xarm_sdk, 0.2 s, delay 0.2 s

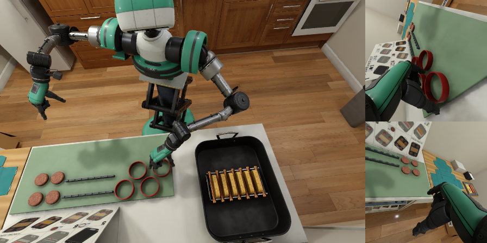R 466 -349 201, 0 0 -100, 98 -18 0, 65, tips 15 -7 125, 15 101 125, 6 44 74, -10 40 66, -21 39 60. L 532 185 50, 41 16 -90, -40 92 -2, 64, tips 15 8 124, 15 -99 126, 6 -43 74, -10 -40 66, -22 -39 59. Base. Camera 721 369 846, -48 -17 -86, -30 95 -2
right.set_servo_cartesian([465.7, -348.8, 200.9, -180.0, -0.3, 79.5])
right.set_gripper_position(572)
right.move_thumb(15.1, -7.3, 124.5)
right.move_index(14.9, 101.3, 125.1)
right.move_middle(6.2, 43.5, 74.3)
right.move_ring(-9.7, 40.1, 66.0)
right.move_little(-20.9, 38.8, 59.8)
left.set_servo_cartesian([531.7, 185.0, 50.0, -178.9, 26.3, -156.1])
left.set_gripper_position(568)
left.move_thumb(14.9, 7.8, 124.3)
left.move_index(14.8, -99.4, 125.7)
left.move_middle(5.7, -43.1, 74.3)
left.move_ring(-10.0, -40.5, 65.9)
left.move_little(-21.8, -39.1, 59.3)
base.move(0.0, 0.0, 0.0)

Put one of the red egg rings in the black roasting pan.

right.set_servo_cartesian([465.6, -348.7, 200.9, -180.0, -0.3, 79.5])
right.set_gripper_position(574)
right.move_thumb(15.1, -7.3, 124.7)
right.move_index(14.9, 101.3, 125.4)
right.move_middle(6.2, 43.0, 74.0)
right.move_ring(-9.8, 40.1, 65.2)
right.move_little(-20.7, 38.7, 59.8)
left.set_servo_cartesian([532.3, 185.0, 32.9, -178.7, 26.0, -156.0])
left.set_gripper_position(569)
left.move_thumb(14.9, 8.0, 124.6)
left.move_index(14.8, -101.2, 125.0)
left.move_middle(5.7, -43.1, 74.4)
left.move_ring(-10.0, -40.5, 65.8)
left.move_little(-21.5, -39.1, 59.3)
